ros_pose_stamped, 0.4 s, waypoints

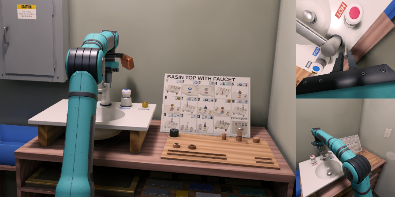R 834 -28 1027, -3 4 -100, 73 68 1, 14. Base. Camera -841 -192 1328, 98 -2 -21, -2 -100 3
pose: {position: {x: 0.8340, y: -0.0281, z: 1.0272}, orientation: {x: -0.400, y: -0.916, z: -0.011, w: 0.019}}
gripper: {position: 0.0144}
base: {forward: 0.0000, left: 0.0000, turn_left: 0.000}

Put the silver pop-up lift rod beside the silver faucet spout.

pose: {position: {x: 0.8335, y: -0.0287, z: 1.0279}, orientation: {x: -0.400, y: -0.916, z: -0.011, w: 0.019}}
gripper: {position: 0.0294}
